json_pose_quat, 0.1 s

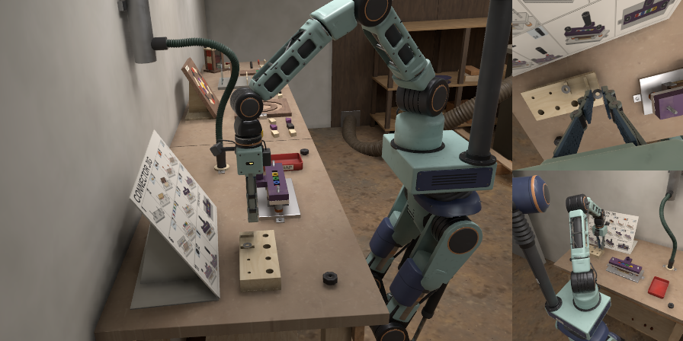R 520 212 954, 0 0 -100, 0 -100 0, 21. Base. Camera 515 1208 1503, -1 -92 -40, -100 3 -5
{"arm": {"position": [0.520, 0.212, 0.954], "rotation": [0.001, 1.000, 0.000, 0.001], "gripper": 0.021}, "base": [0.000, 0.000, 0.000]}

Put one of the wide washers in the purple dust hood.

{"arm": {"position": [0.497, 0.170, 0.972], "rotation": [0.001, 1.000, 0.000, -0.002], "gripper": 0.018}}
